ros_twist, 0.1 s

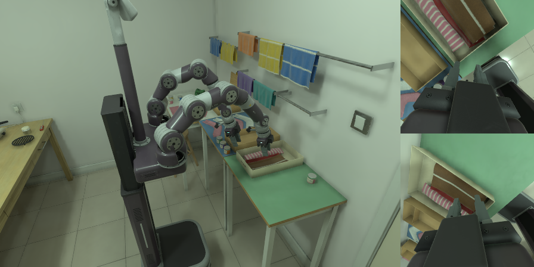R 593 -95 166, 26 4 -97, -71 -67 -22, 35. L 483 58 160, 28 -9 -96, -73 -66 -15, 36. Base. Camera -16 -1033 927, 21 84 -50, 96 -28 -6

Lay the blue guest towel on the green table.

right_twist: {linear: {x: -0.006, y: 0.013, z: 0.068}, angular: {x: 0.24, y: -0.38, z: -0.32}}
right_gripper: {position: 0.039}
left_twist: {linear: {x: 0.048, y: 0.066, z: 0.080}, angular: {x: 0.13, y: -0.55, z: -0.35}}
left_gripper: {position: 0.039}
cmd_vel: {linear: {x: 0.000, y: 0.000}, angular: {z: 0.00}}
